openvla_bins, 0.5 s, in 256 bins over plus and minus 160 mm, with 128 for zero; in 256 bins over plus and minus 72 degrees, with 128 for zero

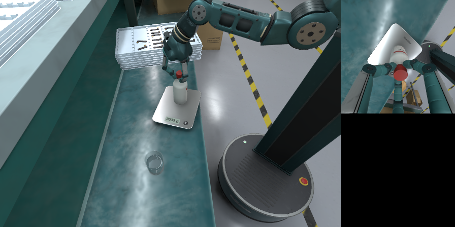R 31 -143 672, 7 63 78, 99 4 -12, 20, tips 0 -13 149, 18 11 151, -18 11 150. Camera 584, -4 -63 -77

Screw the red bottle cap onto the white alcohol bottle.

124 116 119 129 127 129 42 128 113 135 150 140 140 107 141 140
